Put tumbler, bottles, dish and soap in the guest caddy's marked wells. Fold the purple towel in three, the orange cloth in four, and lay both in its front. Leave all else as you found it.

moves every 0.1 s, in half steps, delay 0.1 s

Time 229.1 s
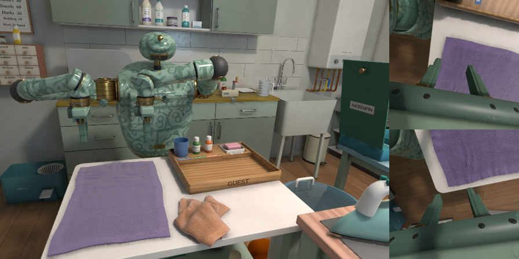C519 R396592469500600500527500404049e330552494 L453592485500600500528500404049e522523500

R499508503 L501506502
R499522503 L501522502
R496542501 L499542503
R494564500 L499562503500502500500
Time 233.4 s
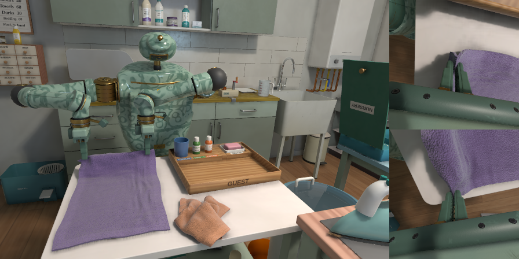C519 R396608464502600495527495404004e329557495 L454608479501600496528495404006e521534496

R520408443482498495500e518476471 L519406446482500495500
R519406441481498493500 L519404446482498495500
R519402441481500493500 L519404446483498493500
R519404441482500495500 L519404446483498493500
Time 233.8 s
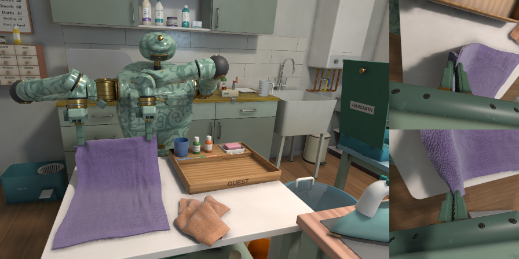C519 R400588451506598483528482406004e332552489 L458588468505598483528482406006e522523501

R519406441482498495500 L518406444481498493500
R519404441482498495500 L518406444481498493500
R519402441479498494500 L519404446481500493500
R519402441479498494500 L519402446482500495500
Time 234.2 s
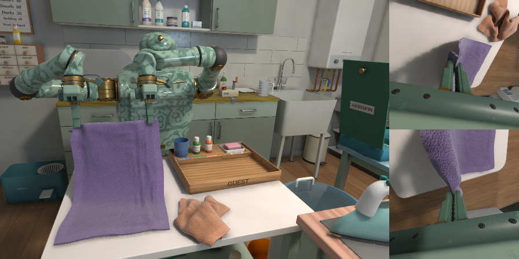C519 R404568439510595471528469409004e338546482 L462567456510595471528469409006e521514505

R520404443480500496500 L521402447480498496500
R521402445480500496500 L522400449479498494500
R523398453477500495500 L521398454477498493500
R525394459475498493500 L523394459477498493500
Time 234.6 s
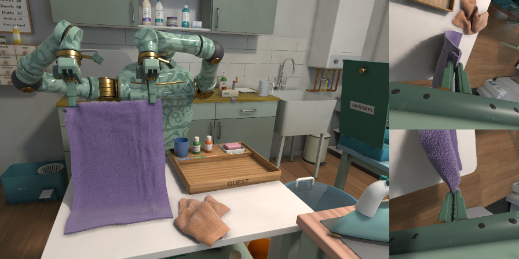C519 R408550428513591460527458413004e346538477 L466549446513591460527458414006e518508509

R527392466474498491500 L526392469474500491500
R530392474474500491500 L530392476474500491500e492468528
R537392484472500492500 L537392484474500491500
R548396491472500492500 L548396491474500491500
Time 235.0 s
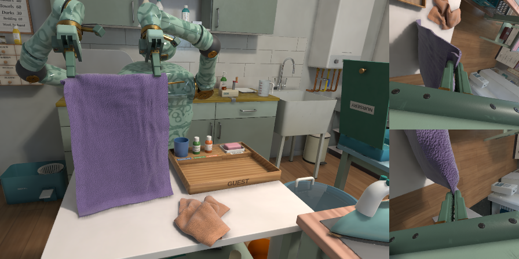C519 R415524420519580443525440424004e353528474 L472524438518580443524440424006e514503513

R566414502477500493500 L568414504477500493500
R584436513484500495500 L586436513484500495500
R598462526491500497500 L600462523491500497500
R604482532 L604482530
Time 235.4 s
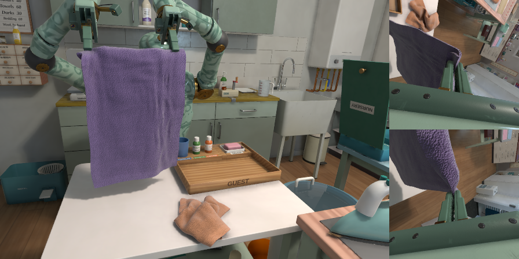C519 R430508421522571433522429433004e364518473 L487507439522570432521429433006e523497519

R605494534497500499500 L605494534498498501500
R606498536 L606498536
R606500536 L606500536
R604500537 L606500536e580516546
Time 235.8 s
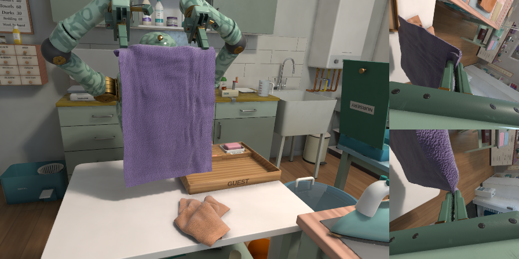C519 R452507428522570432521428434004e380511471 L509506446522569431522428434006e543498527

R603500535 L606500536
R604500537 L606500536
R604500537e586474525 L606500536
R605500534 L606500536
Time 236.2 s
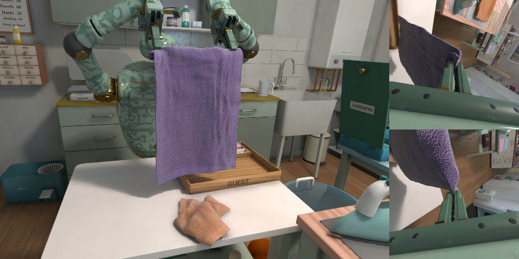C519 R475507435522570432521428433004e398506472 L532506453522569431522428434006e560503537

R603498535 L603498535
R599498534 L599498534
R590498532 L592500532
R580498527 L580500529
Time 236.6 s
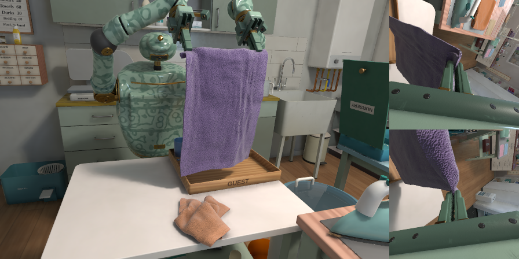C519 R494507442522570432521428433004e418503480 L551506459522569431522428434006e571511546

R565498521 L566498523
R552498517 L554498519501498497500
R538498513 L540498515
R526498511 L526498511
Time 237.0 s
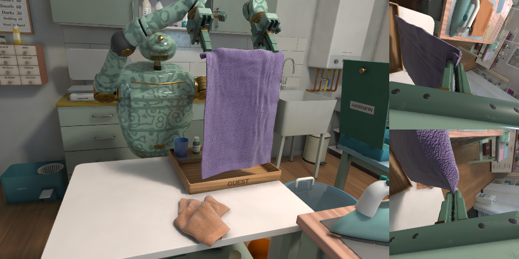C519 R510507447522570432521428434004e433503488 L567507465522570432522428434006e577516551

R514498506 L514498506
hold
hold
hold
